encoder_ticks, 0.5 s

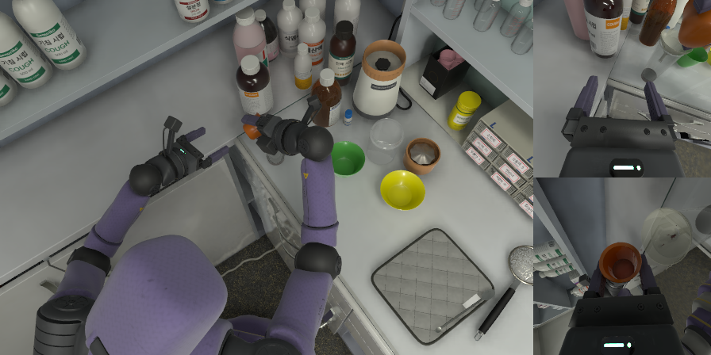R joints 60 10 -14 78 -116 84 48, 507 -21 173, 37 78 -50, -14 -49 -86, 43. L joints 35 30 -25 109 -141 51 6, 491 83 113, 79 -49 -37, -51 -86 4, 68. Torso joints 330. Camera 76 -211 923, 39 17 -90, 21 -97 -9
2734,2159,1893,2937,725,2999,2598,43,2450,2386,1768,3286,448,2631,2120,68,330

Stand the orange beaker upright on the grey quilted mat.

2737,2190,1789,3066,595,2991,2582,40,2450,2386,1769,3286,448,2631,2120,68,330
